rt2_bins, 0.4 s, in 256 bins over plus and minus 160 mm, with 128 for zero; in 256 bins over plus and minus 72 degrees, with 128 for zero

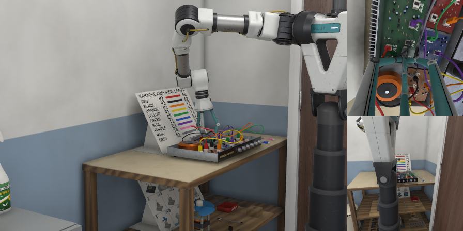R 80 -579 887, -14 6 -99, 2 100 6, 0, tips 0 -8 197, 1 7 197, 0 -2 195. Base. Camera 1673 1066 1345, -64 -76 -15, -76 64 0

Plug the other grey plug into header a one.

0 128 130 128 128 128 128 255 128 119 133 137 133 134 120 132 135 128 128 128
